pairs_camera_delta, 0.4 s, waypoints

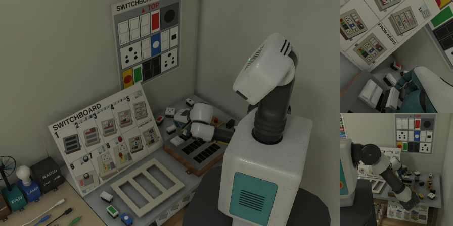R 58 74 1438, 11 61 79, -68 -54 50, 24, tips 15 20 124, 16 74 125, 6 45 63, -10 43 56, -22 42 51. Base. Camera 1051, 0 -78 -63

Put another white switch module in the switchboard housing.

position x=+0 y=+6 z=+5 rotation rx=+0.5 ry=+0.0 rz=+0.0 grip=-15 thumb thumb_x=+2 thumb_y=+28 thumb_z=-8 index index_x=+3 index_y=-27 index_z=-8 middle middle_x=+0 middle_y=+0 middle_z=+1 ring ring_x=+0 ring_y=+0 ring_z=+0 little little_x=+1 little_y=-1 little_z=+0 | base forward=+0 left=+0 turn_left=+0.0
